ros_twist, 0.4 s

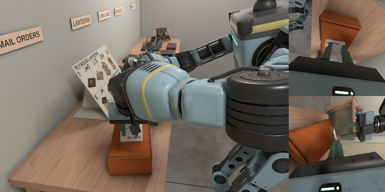R 467 239 171, -28 86 -44, -12 42 90, 0. L 438 341 147, 11 -31 -94, 96 29 2, 30. Base. Camera 244 851 549, 24 -86 -45, -96 -27 -1

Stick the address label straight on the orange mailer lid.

right_twist: {linear: {x: -0.002, y: 0.001, z: -0.003}, angular: {x: 0.00, y: 0.00, z: 0.00}}
right_gripper: {position: 0.000}
left_twist: {linear: {x: -0.002, y: 0.000, z: -0.003}, angular: {x: 0.00, y: 0.00, z: 0.01}}
left_gripper: {position: 0.030}
cmd_vel: {linear: {x: 0.000, y: 0.000}, angular: {z: 0.000}}
